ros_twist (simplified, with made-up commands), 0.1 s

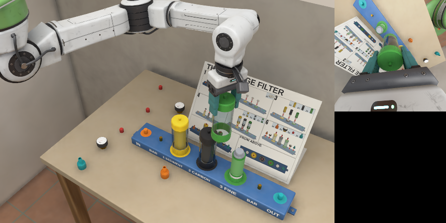R 579 -475 339, 0 1 -100, -80 60 1, 59. Base. Camera -144 -689 1002, 65 35 -68, 45 -89 -3

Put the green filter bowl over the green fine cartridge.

twist: {linear: {x: 0.034, y: -0.173, z: -0.088}, angular: {x: -0.03, y: 0.00, z: 0.80}}
gripper: {position: 0.055}
cmd_vel: {linear: {x: 0.000, y: 0.000}, angular: {z: 0.00}}
